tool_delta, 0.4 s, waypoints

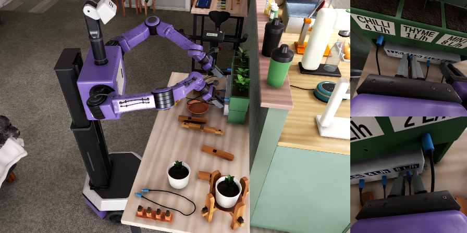R 248 1039 1228, 72 68 -13, -18 0 -98, 24. L 255 959 1395, 72 68 -13, -18 0 -98, 11. Base. Camera 1086, -1 68 73, 100 1 0

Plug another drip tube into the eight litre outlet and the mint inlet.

R518503406500500500500 L502517502500500500489 B500500500
